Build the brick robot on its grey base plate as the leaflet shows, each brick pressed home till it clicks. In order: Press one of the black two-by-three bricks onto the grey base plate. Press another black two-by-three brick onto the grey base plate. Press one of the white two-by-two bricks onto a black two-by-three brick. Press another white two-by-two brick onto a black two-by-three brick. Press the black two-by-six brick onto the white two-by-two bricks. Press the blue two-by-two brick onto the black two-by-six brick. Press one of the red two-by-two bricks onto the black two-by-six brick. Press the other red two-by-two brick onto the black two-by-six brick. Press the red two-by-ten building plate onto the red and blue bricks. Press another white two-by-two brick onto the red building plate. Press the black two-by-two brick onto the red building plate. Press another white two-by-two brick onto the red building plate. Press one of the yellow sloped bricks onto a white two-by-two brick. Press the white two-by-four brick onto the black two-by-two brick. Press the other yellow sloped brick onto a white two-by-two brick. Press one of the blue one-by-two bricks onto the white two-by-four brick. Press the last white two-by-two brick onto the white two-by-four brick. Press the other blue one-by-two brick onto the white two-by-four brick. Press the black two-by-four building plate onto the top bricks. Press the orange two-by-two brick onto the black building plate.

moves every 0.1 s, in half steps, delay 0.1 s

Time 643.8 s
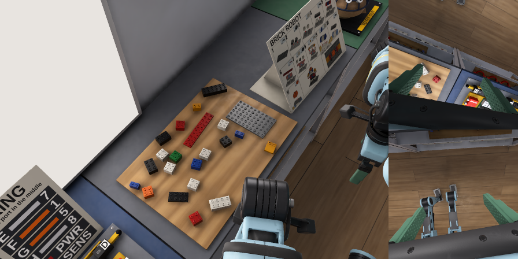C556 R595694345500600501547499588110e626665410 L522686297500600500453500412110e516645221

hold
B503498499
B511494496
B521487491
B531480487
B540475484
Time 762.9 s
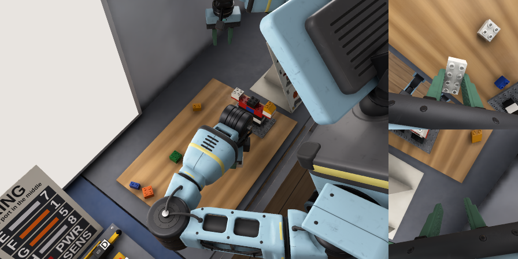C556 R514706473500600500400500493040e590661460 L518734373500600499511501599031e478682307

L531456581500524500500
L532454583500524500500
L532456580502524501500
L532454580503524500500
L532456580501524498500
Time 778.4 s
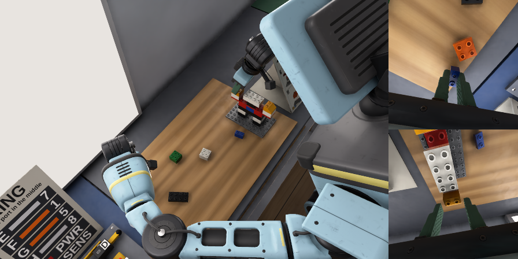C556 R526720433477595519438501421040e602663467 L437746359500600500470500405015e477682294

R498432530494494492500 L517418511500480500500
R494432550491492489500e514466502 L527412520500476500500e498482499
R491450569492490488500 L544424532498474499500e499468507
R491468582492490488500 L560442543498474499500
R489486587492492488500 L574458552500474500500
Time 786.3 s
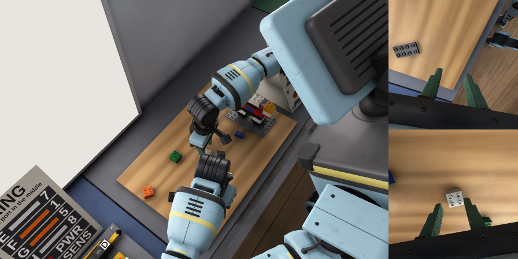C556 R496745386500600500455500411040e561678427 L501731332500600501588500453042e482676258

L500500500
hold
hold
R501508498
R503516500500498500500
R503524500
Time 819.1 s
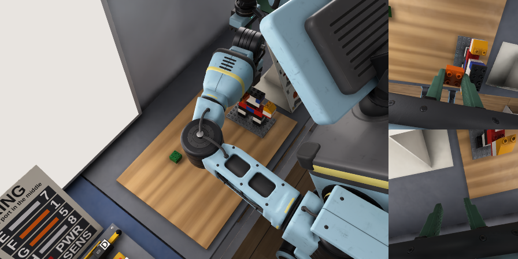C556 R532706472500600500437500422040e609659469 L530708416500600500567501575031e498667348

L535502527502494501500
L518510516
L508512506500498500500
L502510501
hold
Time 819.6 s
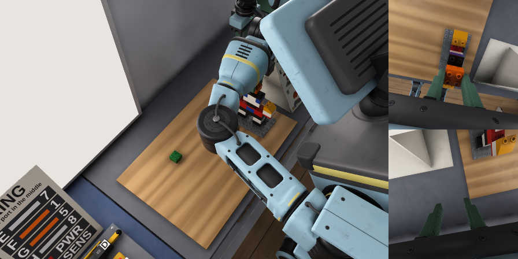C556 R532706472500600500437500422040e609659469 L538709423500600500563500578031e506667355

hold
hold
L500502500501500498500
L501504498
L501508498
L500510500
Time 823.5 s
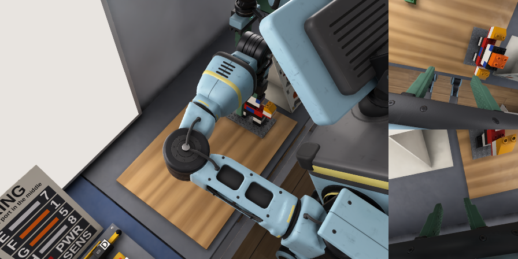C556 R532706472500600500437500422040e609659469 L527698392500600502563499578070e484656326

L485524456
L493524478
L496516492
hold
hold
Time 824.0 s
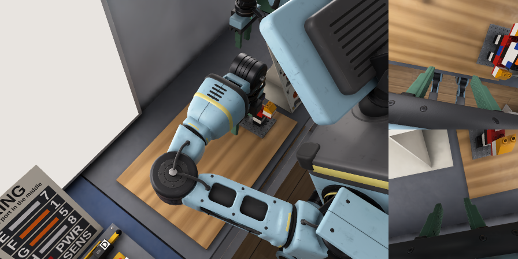C556 R532706472500600500437500422040e609659469 L524703384500600501563499578070e481659320

hold
hold
hold
hold
hold
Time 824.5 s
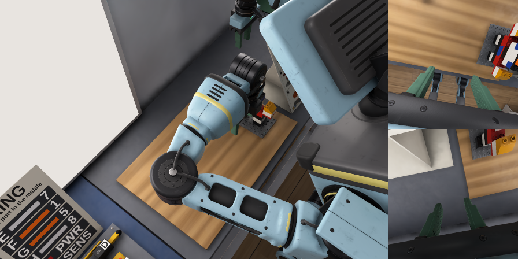C556 R532706472500600500437500422040e609659469 L524703384500600501563499578070e481659320

hold
hold
hold
hold
hold
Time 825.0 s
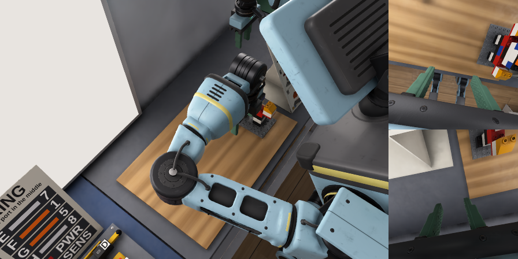C556 R532706472500600500437500422040e609659469 L524703384500600501563499578070e481659320

done
